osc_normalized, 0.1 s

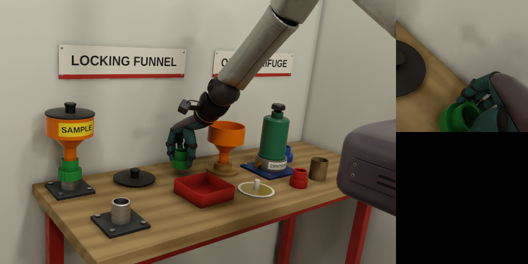R 715 -17 47, 0 0 -100, 99 13 0, 46, tips 15 17 124, 21 77 125, 4 78 125, -12 71 122, -28 73 109. Base. Camera -126 599 408, 76 -60 -26, -60 -80 9

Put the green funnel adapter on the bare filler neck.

[-0.032, 0.054, 0.080, -0.001, 0.004, 0.173, 0.37, 0.006, 0.007, 0.000, 0.000, 0.000, 0.000, 0.000, 0.000, 0.000, 0.000, 0.000, 0.000, 0.000, 0.000, 0.000, 0.000, 0.000, 0.000]
